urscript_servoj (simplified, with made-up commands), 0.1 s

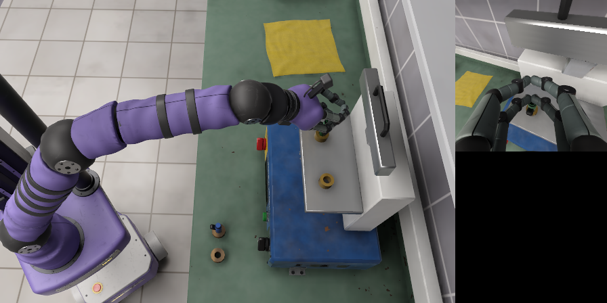R joints -77 31 -17 56 23 39 72, 316 711 401, 22 80 -56, 96 -27 0, 0, tips 18 -7 146, 18 6 146, -18 6 146, -18 -7 146. Torso joints 516. Camera 531 272 1077, -36 25 -90, 58 81 0
servoj([-1.3472, 0.5445, -0.2880, 0.9805, 0.4034, 0.6822, 1.2641])
rq_move(255)
set_thumb([0.018, -0.007, 0.146])
set_index([0.018, 0.006, 0.146])
set_middle([-0.018, 0.006, 0.146])
set_ring([-0.018, -0.007, 0.146])
set_torso([0.516])

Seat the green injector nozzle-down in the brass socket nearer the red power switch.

servoj([-1.3435, 0.5394, -0.2819, 1.0019, 0.4081, 0.6674, 1.2531])
set_thumb([0.018, -0.004, 0.146])
set_index([0.018, 0.002, 0.145])
set_middle([-0.018, 0.002, 0.145])
set_ring([-0.018, -0.002, 0.145])
